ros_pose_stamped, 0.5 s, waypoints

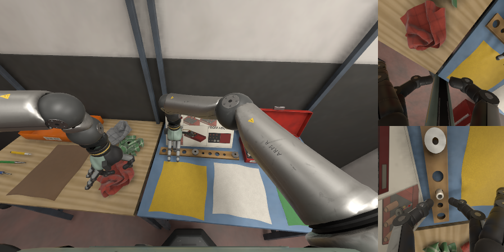R 571 76 62, -10 0 -99, -99 7 10, 29, tips 0 -24 145, 23 103 129, 0 23 146, -23 103 129. L 361 275 193, 0 1 -100, 44 -90 -1, 28, tips 0 24 129, 23 -102 129, 0 -22 131, -23 -103 129. Base. Head 0 45. Camera 137 3 670, 70 0 -71, 0 -100 0
right_pose: {position: {x: 0.5715, y: 0.0762, z: 0.0622}, orientation: {x: 0.683, y: -0.729, z: -0.036, w: 0.036}}
right_gripper: {position: 0.0288}
right_thumb: {thumb_x: 0.0000, thumb_y: -0.0240, thumb_z: 0.1447}
right_index: {index_x: 0.0230, index_y: 0.1027, index_z: 0.1289}
right_middle: {middle_x: 0.0000, middle_y: 0.0225, middle_z: 0.1465}
right_ring: {ring_x: -0.0230, ring_y: 0.1027, ring_z: 0.1291}
left_pose: {position: {x: 0.3614, y: 0.2754, z: 0.1934}, orientation: {x: -0.974, y: -0.226, z: 0.000, w: 0.004}}
left_gripper: {position: 0.0282}
left_thumb: {thumb_x: 0.0000, thumb_y: 0.0240, thumb_z: 0.1287}
left_index: {index_x: 0.0230, index_y: -0.1023, index_z: 0.1294}
left_middle: {middle_x: 0.0000, middle_y: -0.0219, middle_z: 0.1310}
left_ring: {ring_x: -0.0230, ring_y: -0.1027, ring_z: 0.1290}
base: {forward: 0.0000, left: 0.0000, turn_left: 0.000}
head: {pan: 0.000, tilt: 0.785}

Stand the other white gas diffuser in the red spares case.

right_pose: {position: {x: 0.5713, y: 0.0745, z: 0.0622}, orientation: {x: 0.683, y: -0.729, z: -0.037, w: 0.036}}
right_gripper: {position: 0.0295}
right_thumb: {thumb_x: 0.0000, thumb_y: -0.0247, thumb_z: 0.1446}
right_index: {index_x: 0.0230, index_y: 0.1019, index_z: 0.1294}
right_middle: {middle_x: 0.0000, middle_y: 0.0226, middle_z: 0.1464}
right_ring: {ring_x: -0.0230, ring_y: 0.1027, ring_z: 0.1293}
left_pose: {position: {x: 0.3617, y: 0.2750, z: 0.1935}, orientation: {x: -0.974, y: -0.226, z: 0.000, w: 0.004}}
left_thumb: {thumb_x: 0.0000, thumb_y: 0.0246, thumb_z: 0.1295}
left_index: {index_x: 0.0230, index_y: -0.1022, index_z: 0.1295}
left_middle: {middle_x: 0.0000, middle_y: -0.0218, middle_z: 0.1310}
left_ring: {ring_x: -0.0230, ring_y: -0.1030, ring_z: 0.1294}
base: {forward: 0.0000, left: 0.0000, turn_left: -0.001}
